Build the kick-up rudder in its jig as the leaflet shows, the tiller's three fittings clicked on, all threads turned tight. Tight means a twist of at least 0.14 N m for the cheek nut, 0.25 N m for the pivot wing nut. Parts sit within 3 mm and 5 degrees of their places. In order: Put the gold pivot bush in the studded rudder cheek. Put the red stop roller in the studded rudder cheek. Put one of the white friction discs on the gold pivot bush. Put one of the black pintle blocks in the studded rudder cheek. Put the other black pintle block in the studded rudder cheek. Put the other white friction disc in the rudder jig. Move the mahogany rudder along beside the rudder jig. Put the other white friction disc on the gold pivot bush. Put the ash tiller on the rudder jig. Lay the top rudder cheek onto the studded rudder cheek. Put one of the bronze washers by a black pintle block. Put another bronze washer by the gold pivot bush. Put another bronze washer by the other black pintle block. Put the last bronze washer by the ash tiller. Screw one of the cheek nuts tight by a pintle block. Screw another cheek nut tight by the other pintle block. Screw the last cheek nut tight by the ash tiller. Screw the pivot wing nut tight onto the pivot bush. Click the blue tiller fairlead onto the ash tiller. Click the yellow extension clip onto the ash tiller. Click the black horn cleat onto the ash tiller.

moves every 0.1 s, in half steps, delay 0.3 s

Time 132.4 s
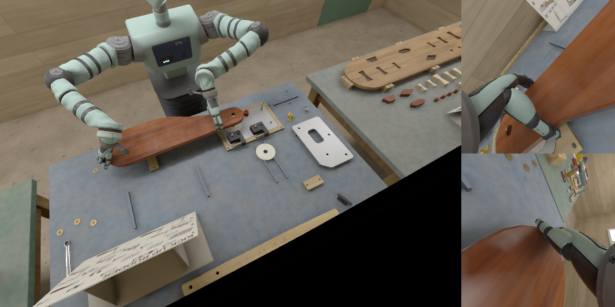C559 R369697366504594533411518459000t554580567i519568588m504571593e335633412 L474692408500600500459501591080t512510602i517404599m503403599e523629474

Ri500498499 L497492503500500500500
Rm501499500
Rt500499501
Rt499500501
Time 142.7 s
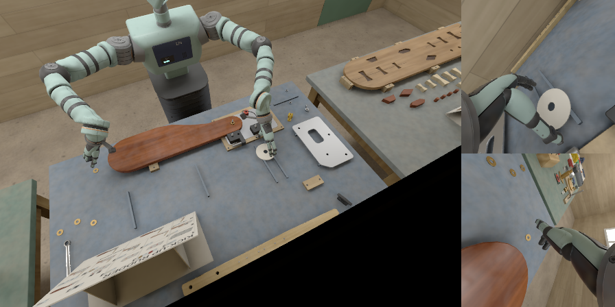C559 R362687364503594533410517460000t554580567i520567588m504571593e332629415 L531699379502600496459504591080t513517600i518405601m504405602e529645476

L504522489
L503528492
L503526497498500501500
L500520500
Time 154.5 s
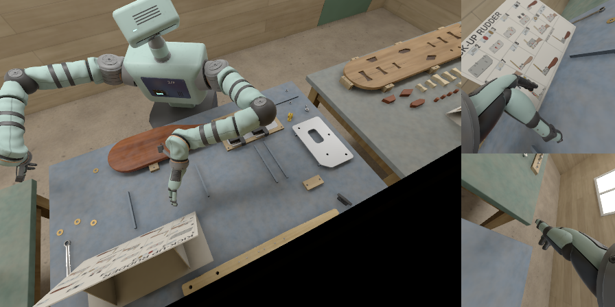C559 R304687349520594526402517512000t555579568i519568589m504571593e304629408 L443689324492600498512503599080t513514601i518410604m503406603e520631368

Rt457446513i499505502
Rt471471501i499503500
Rt490486497
Rt492494498
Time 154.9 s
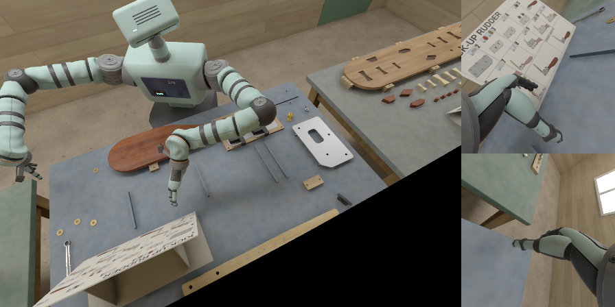C559 R304687349520594526402517512064t536510606i518587605m504586604e304629408 L443689324492600497512503599080t513514601i518410604m503406603e520631368

hold
Lt500499501i500498499m500501501
Lt500498501i500499499m500502501
Lt500497502i501500500m500503502
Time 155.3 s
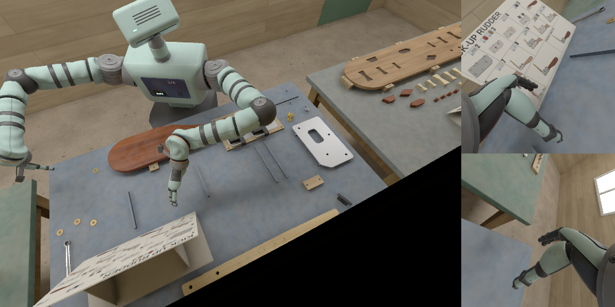C559 R304687349520594526402517512081t515490604i518589604m504590605e304629408 L443689324492600497512503599080t513514601i518410604m503406603e520631368

Lt500497502i500499500m500503502
Lm500502501
hold
hold
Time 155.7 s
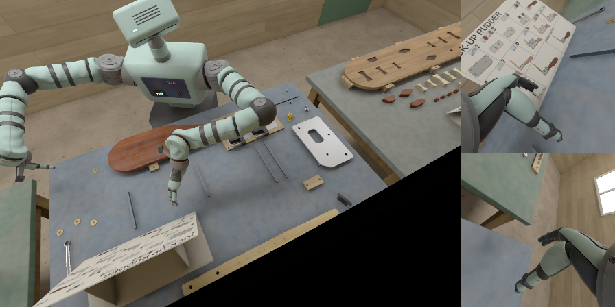C559 R304687349520594526402517512081t513489603i517589604m504590605e304629408 L443689324492600497512503599080t513512602i518413605m503408605e520631368

hold
L525498487500496500500t500493502i500505501m500506500
L548500471500490500500t500487501i500511501m500512500
L568502460501486497500t500487501i500514501m500512500
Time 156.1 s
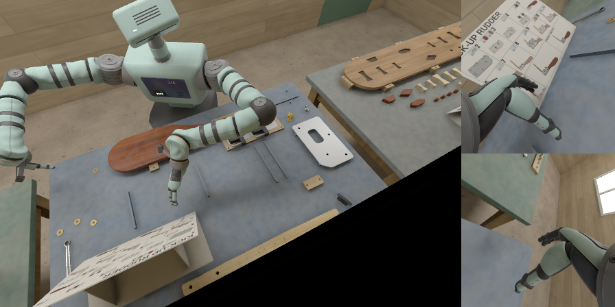C559 R304687349520594526402517512081t513489603i517589604m504590605e304629408 L443689324492600497512503599080t513511603i518411604m503410605e520631368

L581502450501484497500i500512500m500512500
L586502448501484497500t500494499i500504500m500505500
L586504448501482497500t500497498i500504500m500505500
L583502447499482498500t500502500i500503500m500502500
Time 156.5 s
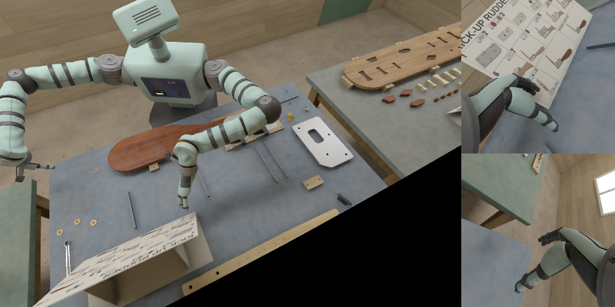C559 R304687349520594526402517512081t513489603i517589604m504590605e304629408 L457690315494600498502502600060t513497606i518425605m504423605e527632372

L583502447499484498500t500501500i500505500m500504500
L586502448500482496500t500499500i500499500m500501500
L586502448500482496500t500495500i501500500e499504498
L583502447501482497500t500496500i500499500
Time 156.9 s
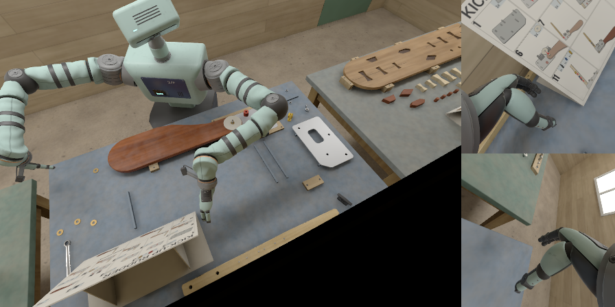C559 R304687349520594526402517512081t513489603i517589604m504590605e304629408 L478692301496600498487501599055t513496605i517430605m504428605e532634376

L583502447499484498500t500501500
L583504447499484498500t500499500i500502500m500502500
L584502448500482496500t500501500i500499500m500501500
L582502449500482496500t500497500i500501500
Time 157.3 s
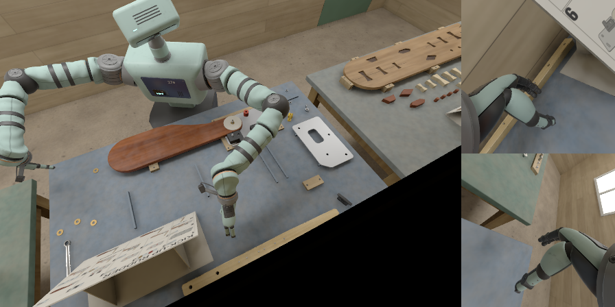C559 R304687349520594526402517512081t513489603i517589604m504590605e304629408 L495693291497600499476500597052t513493605i518429605m504428605e532636376

L576504450499484498500t500499500i500499500
L561512461499486498500
L541518475499490498500
L521510488499494498500
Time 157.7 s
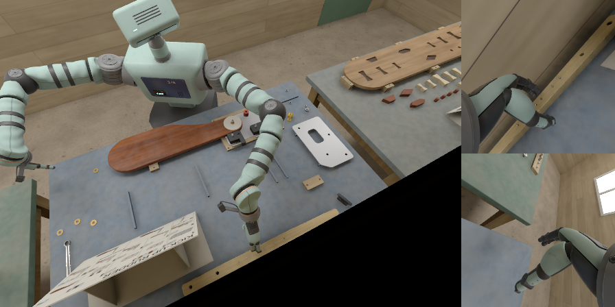C559 R304687349520594526402517512081t513489603i517589604m504590605e304629408 L513694279499600500464499593050t513492605i518429605m504429605e528640372

L504502498
hold
hold
L499496503
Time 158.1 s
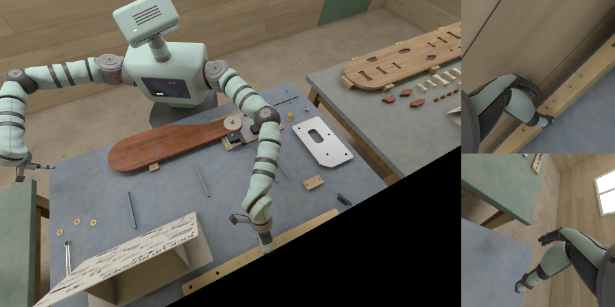C559 R304687349520594526402517512081t513489603i517589604m504590605e304629408 L519697275499600500459499591051t513492605i518429605m504429605e525643370

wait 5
L499496503
hold
hold
hold
L497512499
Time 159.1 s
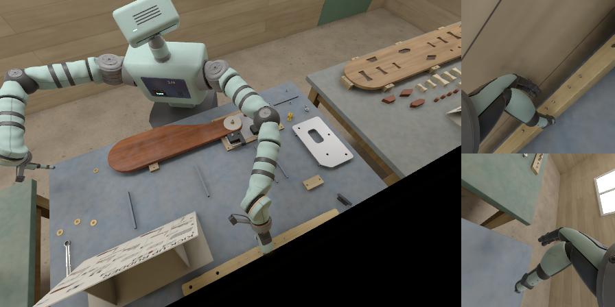C559 R304687349520594526402517512081t513489603i517589604m504590605e304629408 L519697275500600500459500591051t513492605i518429605m504429605e525643369

L496524495
L498528496
L499526498
L500522500
L501518502
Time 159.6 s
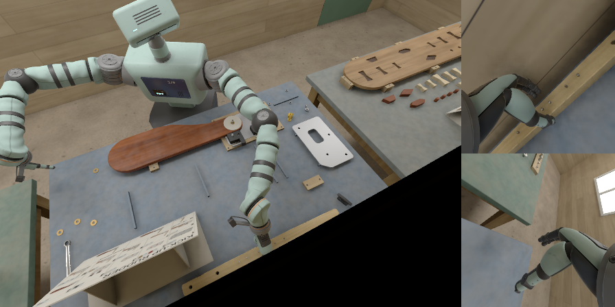C559 R304687349520594526402517512081t513489603i517589604m504590605e304629408 L518703274500600500459500591050t513492605i518429605m504430605e523646368

L503516501500500500500m500498500
L501514502
Lm500497500
hold
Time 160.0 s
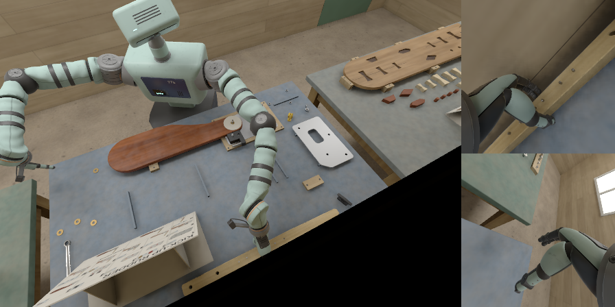C559 R304687349520594526402517512081t513489603i517589604m504590605e304629408 L518706273500600500459500591050t513492605i518429605m504431605e522648368

Lm500497500
Lm500497499
Rt500507501i500497501m500497500 Lt500498500i500502500m500502500
Rt500509501i500492501m500492500 Lt500496500i500505500m500505500
Rt500508501i500489501m500488500
Rt500506500i500495500m500495500 Lt500496500i500505500m500505500
Rt500504500i500496500m500495500 L502496504t500496500i500505500m500505500
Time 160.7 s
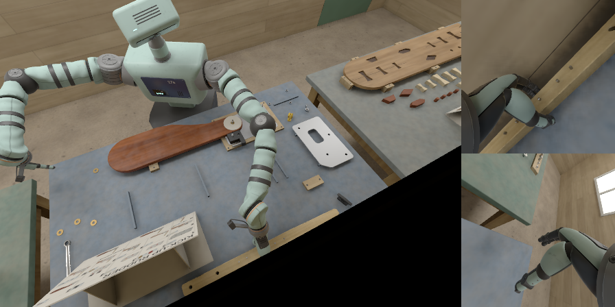C559 R304687349520594526402517512081t513493604i517588605m504588605e304629408 L518708273500600499459501591049t513491605i518429605m504431605e522649367

Rt500505501m500499500 Lt500496500i500505500m500505500
Rt500514501i500491501m500495500 Lt500496500i500505500m500505500
Rt500503500i500499500m500499500 Lt500495500i500506500m500501500
Rt500508500i500496500m500498500 Li500501500
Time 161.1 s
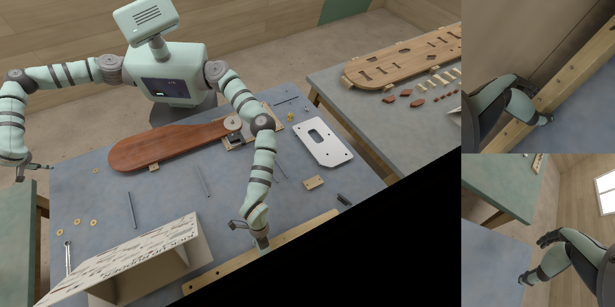C559 R304687349520594526402517512066t513501604i517579605m504579605e304629408 L519708273500600500459500591038t513487605i518436605m504437605e522649367

Rt500493499i500503499m499500500 Lt500494499i500504499m500503499
Lt501483496i500511497m500508498
Lt502473491i499519494m500511496
R503494503500496500500 L500494504t502472490i499520494m500512496
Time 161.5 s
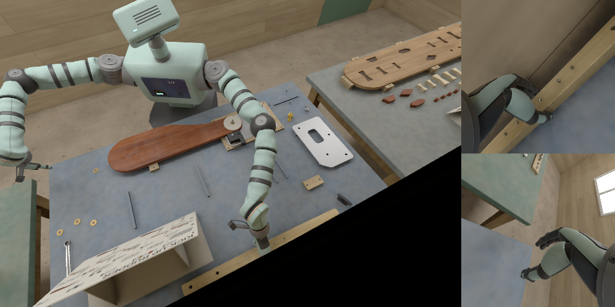C559 R304687349520594526402517512055t513508605i517574606m504577605e304629408 L519708273500600500459500591033t513484605i518438606m504438606e522649367

R513484505496476502500 L500488504t503471490i499520494m500513496e494492496
R524472509491454504500 L499480503
R530466513489444505500 L500472504
R530464513488442503500 L498468505m501511496
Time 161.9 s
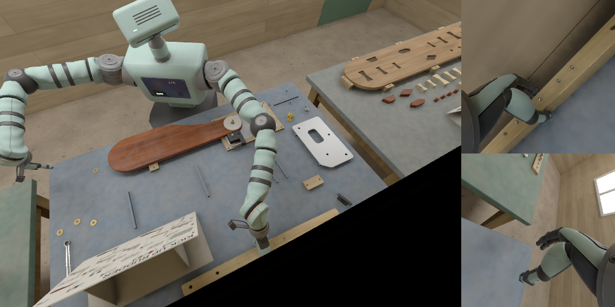C559 R305686349517595527401516504063t513502604i517577605m503577605e304628410 L519707273500600500459500591030t513482604i517440605m503440605e522648368

R529466511490442502500 L498460505
R528468509489442501500 L500450504
R528468509490442498500 L499444503
R527466512490444498500 L502442505
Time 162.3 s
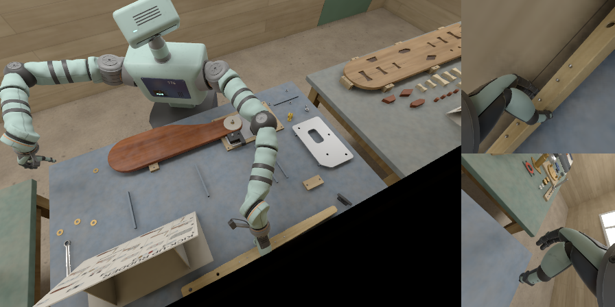C559 R311680351504597523407512465063t513502604i517577605m503577605e299627419 L518703273500600500459500591030t514483605i517440605m503440605e523645368

R527466512489444496500 L522438514
R527466512489442494500 L544442524
R528466514490442493500 L564460535t501470489
R527466512492444493500 L578480541
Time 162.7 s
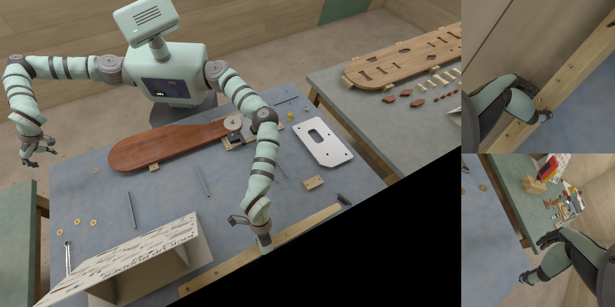C559 R317673352495599515432508427063t513502604i517577605m503577605e296626430 L519691274500600500459500591030t514483605i517440605m504440605e525640370

R526466510491444491500 L583492543
R526468510491442491500 L583496543
R524470509493446490500 L580496549e539492542
R519472509495452489500 L573494559e540484550
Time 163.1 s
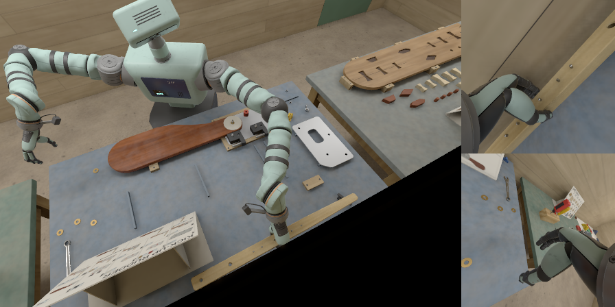C559 R323666354494600506470504405063t513502604i517577605m503577605e295624441 L535685281500600500459500591030t513483604i517440605m504440605e536637378

R510482507497470493500 L562492568
R502492504 L549494579
R499498503501500497500 L535494587
R499498503501500497500 L522494591500502500500
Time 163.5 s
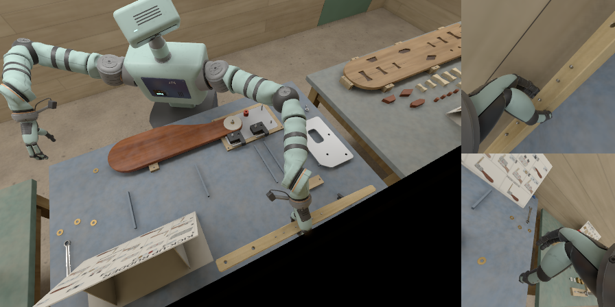C559 R328660355499600500508500400063t513502604i517577605m503577605e296623446 L552685293500600500459500591030t513483604i518440605m504440605e545634391

L509492586500514500500
L498492578503528501500
L494494573503536501500
L491496572500536500500
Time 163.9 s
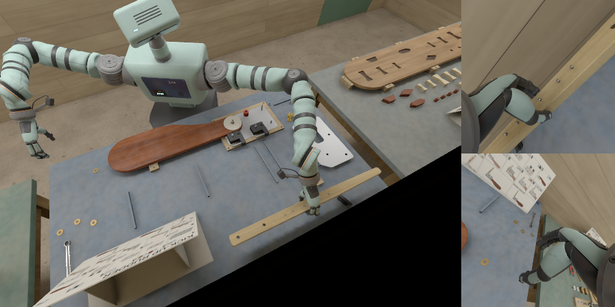C559 R329660355500600500510500401063t513502604i517577605m503577605e296623446 L559685312501600499461501592030t513483604i517440605m504440605e553629410

L488496571500536500500
L487494572503538501500
L484494571503538501500
L481494570501536502500
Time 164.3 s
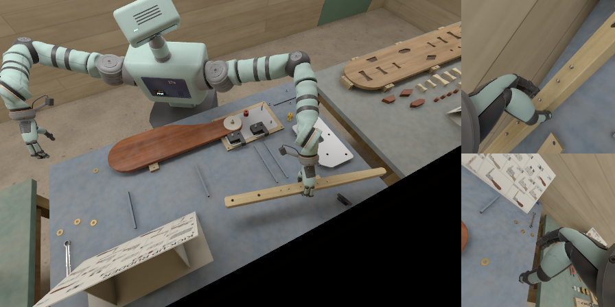C559 R328660355500600500510500401063t513502604i517577605m503577605e296623446 L557686328501600499486501599030t512483604i518440605m504440605e555624425

L479494569501536502500e500502553
L480494566503536501500
L482494557503530501500
L487496543501522502500
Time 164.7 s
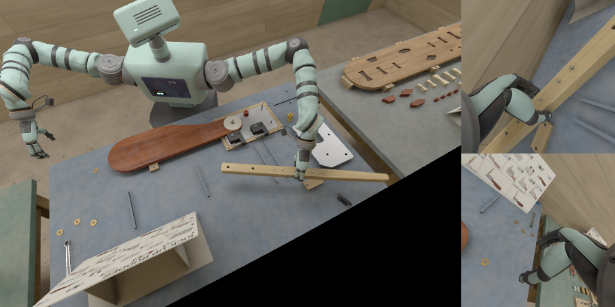C559 R328660355500600500510500401063t513502604i517577605m503577605e296623446 L554685343500600499514501599030t512483604i518440605m504440605e554622438

L491496524501514502500t504471490m500512496
hold
hold
L499494503
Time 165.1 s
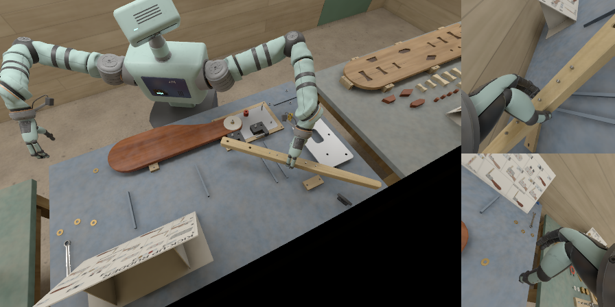C559 R328660356500600500510500401063t513502604i517577605m503577605e296623446 L551685354500600499534501594030t512483604i518440605m504440605e554623446

hold
hold
hold
hold
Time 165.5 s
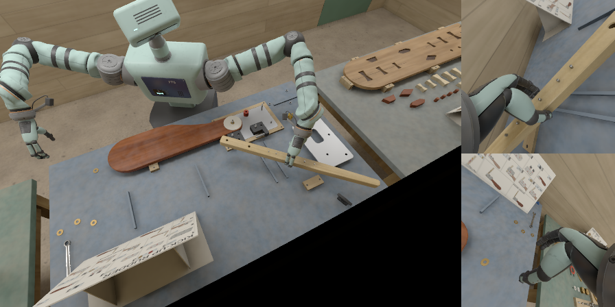C559 R328660355500600500510500401063t513502604i517577605m503577605e295623446 L551685354499600500534500594030t513483604i517440605m504440605e554623446

hold
hold
R495498502 L498494501
L498494501499500498500
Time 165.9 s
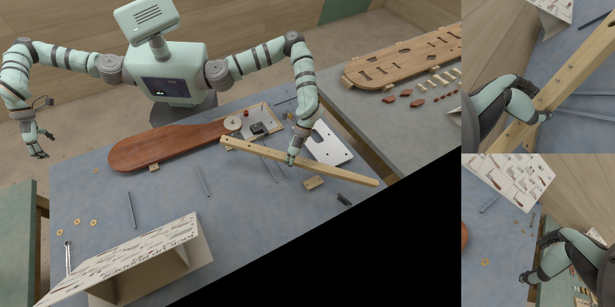C559 R328660355500600500510500401063t513502604i517577605m503577605e295623446 L551685354499600500534500594030t513483604i517440605m504440605e554623446

hold
hold
L498494501
L496494502
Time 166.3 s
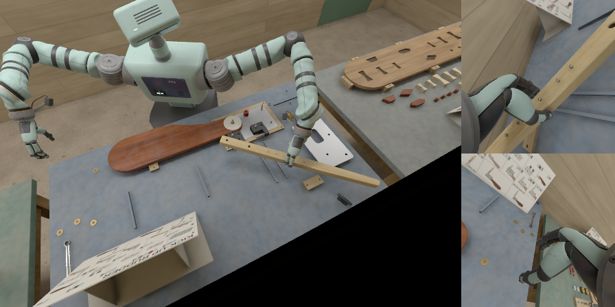C559 R328660355500600500510500401063t513502604i517577605m503577605e295623446 L551685354500600500534500594030t513483604i517440605m504440605e554623445

L496494500 B500501502
L493494499500502500500 B500501503
L492496497 B500501503
L489496494500502500500 B500501504
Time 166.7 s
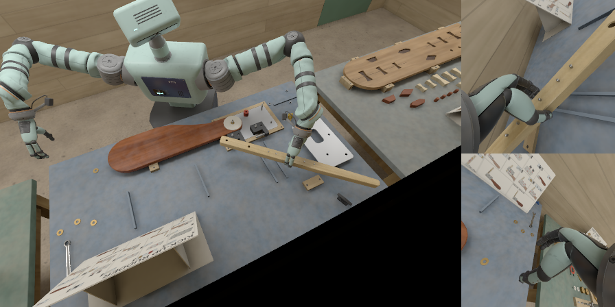C559 R328660355500600500510500401063t513502604i517577605m503577605e296623446 L550685354500600500534500594030t513483604i517440605m504440605e554623445

L486494493 B500501506
L486494493500502500500 B500502506
L485494491500504500500 B500502507
L484494490 B501502508
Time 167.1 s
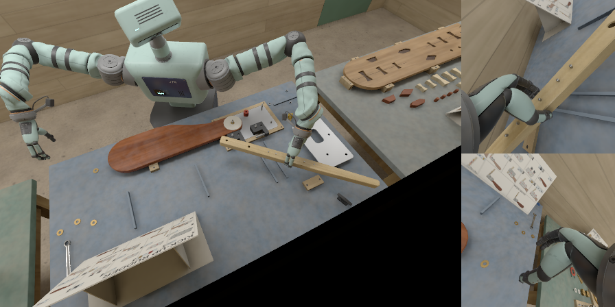C559 R330660354500600500512500401063t513502604i517577605m503577605e296623444 L550685354500600500534500594030t514483604i517440605m504440605e555623445

L480494489498504501500 B501503509
L477496488498504501500 B500503509
L478496486500504500500 B500503510
L476492487500504500500 B500504511
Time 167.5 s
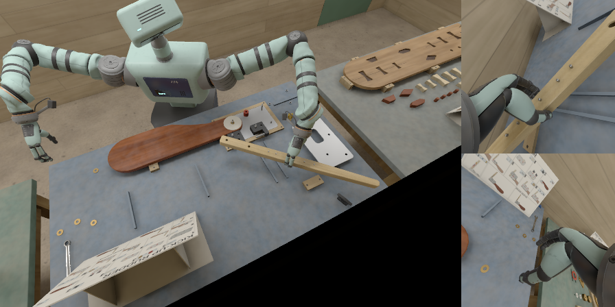C559 R334660351500600500514500401063t513502604i517577605m503577605e298623440 L550685354500600500534500594030t514483604i517440605m504440605e557623445

L475494485499504498500 B500504512
L472496482500506500500 B500504513
L469494481498506501500t501471490 B500504514
L469494479498506501500 B500504514
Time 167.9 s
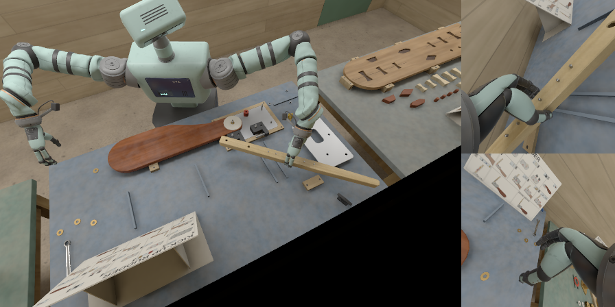C559 R339660348500600500517500402063t513502604i517577605m503577605e300623436 L550685354500600500534500594030t514483604i517440605m504440605e560623446

L467494480500506500500 B501504515
L464494479500506500500 B501505516
L463494477500506500500 B500505516
L465494476500508500500 B500505517
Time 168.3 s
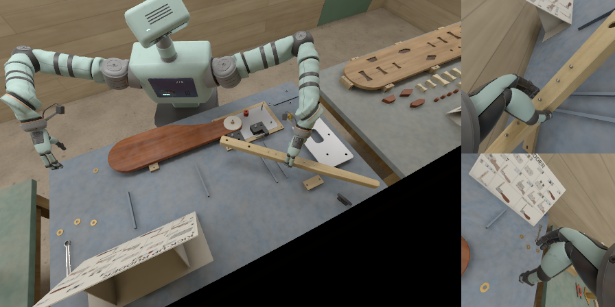C559 R347660343500600500522500403063t513502604i517577605m503577605e303623430 L550685354500600500534500594030t513483604i517440605m504440605e563624446

L463494477498508501500 B500505518
L460494474497506499500 B500506518
L457494473499506498500 B500506519
L459496473500508500500 B501506520
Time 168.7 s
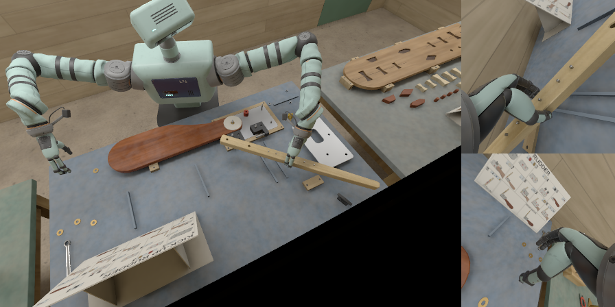C559 R355660339500600500527500404063t513502604i517577605m503577605e307623423 L550685354500600500535500594030t513483604i517440605m504440605e567625446

R499498503 L456494472498508501500 B501506520
L455494470498508501500 B500506520
L454494471500510500500 B500506521
L452492471500510500500 B500506522
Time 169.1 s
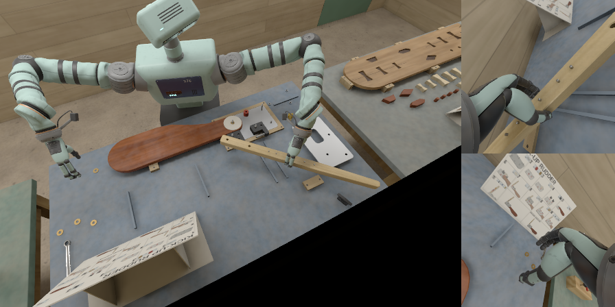C559 R365660334500600500533500406063t513502604i517577605m503577605e313623415 L550685354500600500534500594030t513483604i517440605m504440605e571626446

L453494469498508501500 B500507522
L453496469500508500500 B500507522
L452496467500510500500 B501507523
L450494468498510501500 B501507523
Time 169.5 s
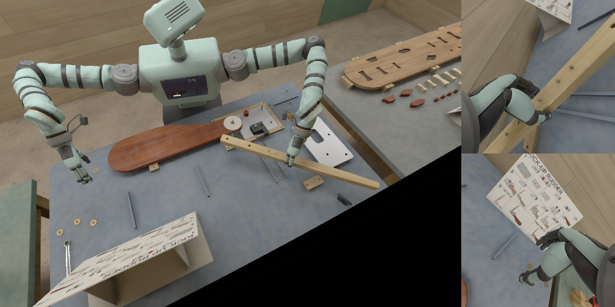C559 R376660330500600500539500408063t513502604i517577605m503577605e319623408 L550685354500600500534500594030t513483604i517440605m504440606e575628446

L449494466498508501500 B500507523
L447494467500508500500e491500447 B500507523
L448494469499510498500 B500507524
L447494467497510499500 B500507524
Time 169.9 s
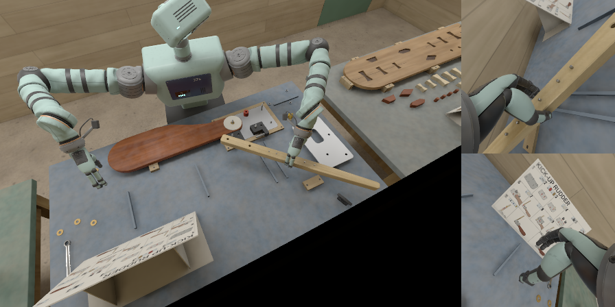C559 R389660326500600500545500411063t513502604i517577605m503577605e326623400 L550686353499600500534500594030t512483604i517440605m504440606e579630445

L447494467498510501500 B501507524
L447494465500510500500 B501507525
L448494462500510500500 B500508525
L447494465498510501500 B500508524
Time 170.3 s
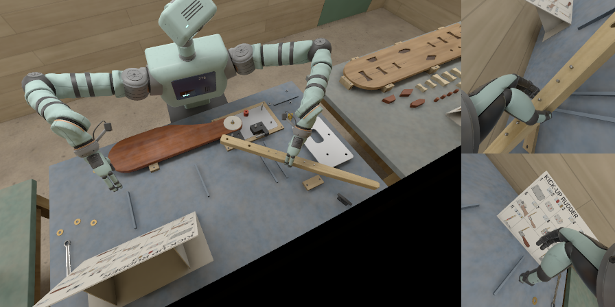C559 R404660323500600500553500415063t513502604i517577605m503577605e334623392 L550685354500600500534500594030t513483604i517440605m504440606e582631445

L448494469498510501500 B500507524
L447494467500510500500 B500507525
L445494466500510500500 B501508525
L447494465497510499500 B501508525
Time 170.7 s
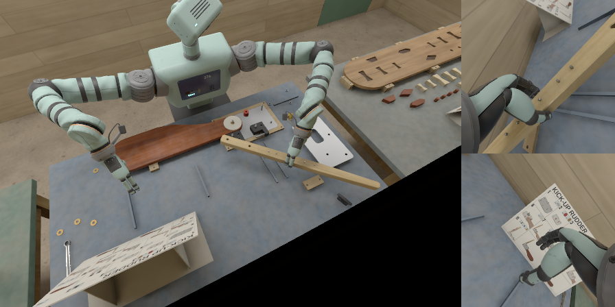C559 R418660321500600500559500419063t513502604i517577605m503577605e343623384 L551685354500600500535500594030t512483604i517440605m504440606e584632444

L448496464497508499500 B500507525
L447494467498508501500e478502446 B500507524
L446492468500510500500e476500447 B500507524
L447494467500510500500e476506447 B500507524
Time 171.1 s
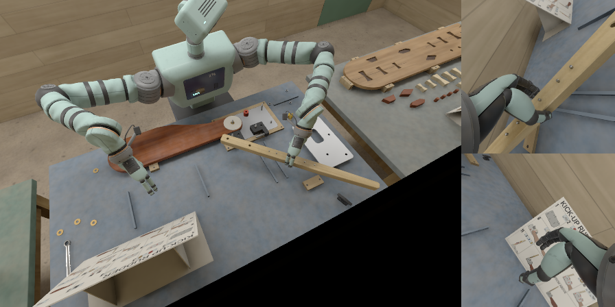C559 R430660320500600500565500424063t513502604i517577605m503577605e352623377 L551686354500600500534500594030t512483604i517440605m504440606e585633444

L449494466498510501500t503471490e475504450 B501507524
L450496468498510501500 B501507524
L452494467497508499500 B500507524
L450494468499508498500 B500507523
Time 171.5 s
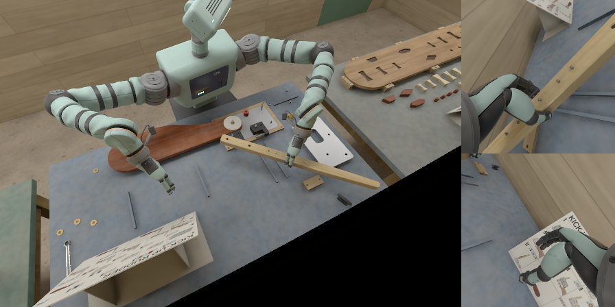C559 R445660320500600500571500429063t513502604i517577605m503577605e362624371 L550685354500600500534500594030t513483604i517440605m504440606e584633444

L449494470500510500500 B500507523
L451494470498510501500 B500507522
L454496471498508501500 B501507522
L455494470498508501500 B501507522
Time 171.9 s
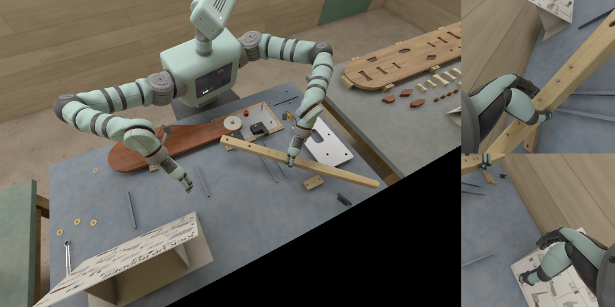C559 R459660322500600500576500435063t513502604i517577605m503577605e372624366 L550685354500600500534500594030t513483604i517440605m504440606e583634445

L458494471498508501500 B500506521
L457494473499508498500 B500506520
L455494474499508498500 B500506520
L457494473498508501500 B500506520
